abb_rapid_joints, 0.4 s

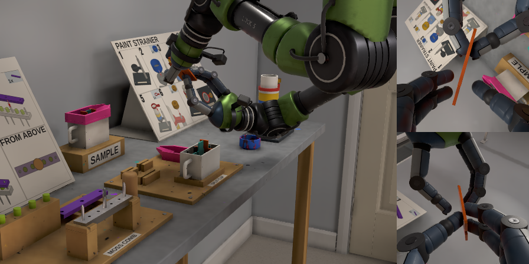R joints -5 0 56 119 -66 -107, 520 -38 218, 59 44 68, -9 -80 60, 0, tips 0 -6 144, 12 8 146, -12 8 146. L joints -25 -5 114 -11 -78 -31, 546 -6 250, 71 -56 -43, -1 60 -80, 22, tips 0 20 145, 12 -19 146, -12 -19 146. Torso joints 815. Camera -154 1020 435, 50 -82 -26, -85 -53 1
T_ROB_R: MoveAbsJ [-5.4,0.1,55.9,118.9,-65.5,-107.3], vmax, fine, tool0;
T_ROB_R: g_MoveTo 0.0;
T_ROB_R: Set_thumb [0.0,-5.5,144.3];
T_ROB_R: Set_index [11.5,7.8,146.3];
T_ROB_R: Set_middle [-11.5,7.8,146.4];
T_ROB_L: MoveAbsJ [-25.2,-5.5,113.9,-11.3,-77.7,-31.1], vmax, fine, tool0;
T_ROB_L: g_MoveTo 22.1;
T_ROB_L: Set_thumb [0.0,19.9,145.3];
T_ROB_L: Set_index [11.5,-19.4,146.4];
T_ROB_L: Set_middle [-11.5,-19.3,146.3];
Set_torso [815.3];

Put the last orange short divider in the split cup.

T_ROB_R: MoveAbsJ [-5.4,0.2,55.8,118.9,-65.5,-107.3], vmax, fine, tool0;
T_ROB_R: Set_thumb [0.0,22.0,125.6];
T_ROB_R: Set_index [11.5,-15.9,133.0];
T_ROB_R: Set_middle [-11.5,-16.6,133.0];
T_ROB_L: MoveAbsJ [-19.8,-0.4,114.2,-4.1,-89.0,-49.7], vmax, fine, tool0;
T_ROB_L: g_MoveTo 22.3;
T_ROB_L: Set_thumb [0.0,19.8,145.4];
T_ROB_L: Set_index [11.5,-19.8,146.5];
T_ROB_L: Set_middle [-11.5,-18.6,146.4];
